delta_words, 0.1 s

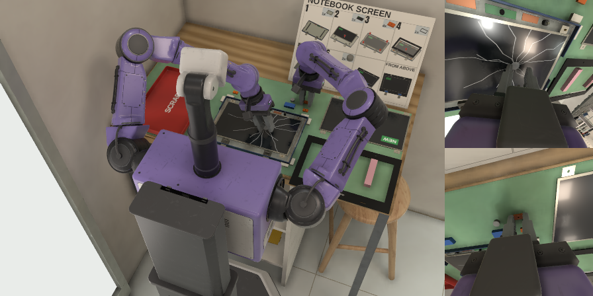R 217 1203 1154, 0 100 0, 92 0 -39, 17. L 73 1193 1037, 31 94 -13, 87 -33 -37, 27. Base. Camera 1228, -5 78 62, 100 6 0

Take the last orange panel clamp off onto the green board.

R right 1 down 3 away 1 tipaway 0 close 17 L down 8 tipaway 0 open 1 B500500500
